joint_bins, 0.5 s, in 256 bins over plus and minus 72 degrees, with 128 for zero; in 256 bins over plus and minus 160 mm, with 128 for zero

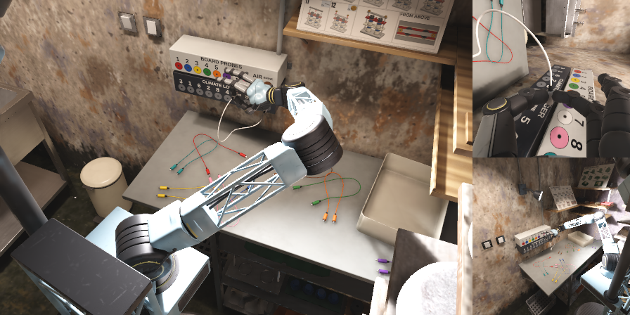R joints 44 62 63 92 22 50 -109, 788 181 320, 2 93 -37, -7 37 93, 4, tips 0 -16 157, 30 95 176, 0 11 160, -30 95 176. Torso joints 595. Base. Camera -249 -486 1239, 59 37 -72, 52 -85 -2

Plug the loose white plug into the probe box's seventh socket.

125 125 129 124 130 127 133 0 128 128 128 128 128 128 128 128 128 128 128 128 128 128 128 128
